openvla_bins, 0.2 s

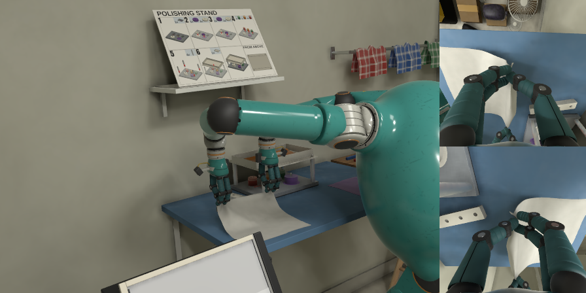R 169 145 1509, 5 97 25, 54 18 -82, 0, tips 0 1 143, 12 14 146, -12 8 144. L -2 176 1412, 6 97 25, -52 -18 83, 0, tips 0 -3 143, 12 -10 145, -12 -14 146. Base. Camera 558, -7 -97 -21

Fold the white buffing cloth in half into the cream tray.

128 126 127 128 128 128 0 128 128 128 128 128 128 128 128 128 128 127 127 128 128 128 0 128 128 128 128 128 128 128 128 128 128 128 128
